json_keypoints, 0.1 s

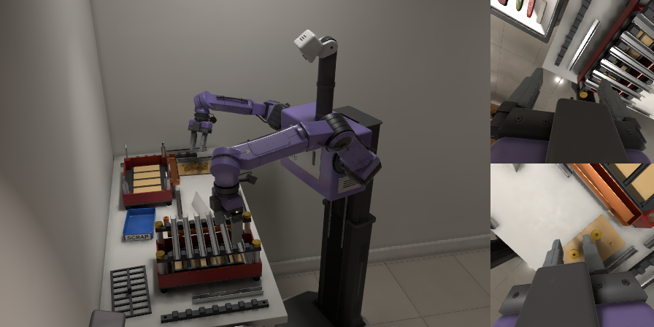R 339 -509 1014, 31 23 -92, 60 -80 1, 35. L 601 300 1162, 0 0 -100, 0 -100 0, 94. Base. Camera 1119 1344 1975, -43 -78 -46, -87 49 -1
{"right": {"points": [300.9, -536.6, 1125.0, 321.8, -486.9, 1014.3, 355.3, -531.0, 1014.6]}, "left": {"points": [601.3, 300.4, 1282.2, 601.2, 243.3, 1162.2, 601.1, 357.3, 1162.1]}, "base": [0.0, 0.0, 0.000]}

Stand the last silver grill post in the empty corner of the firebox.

{"right": {"points": [236.7, -564.4, 1100.7, 252.2, -510.6, 991.0, 290.5, -550.7, 990.8]}, "left": {"points": [601.4, 300.3, 1281.9, 601.4, 243.3, 1161.9, 601.3, 357.3, 1161.9]}}
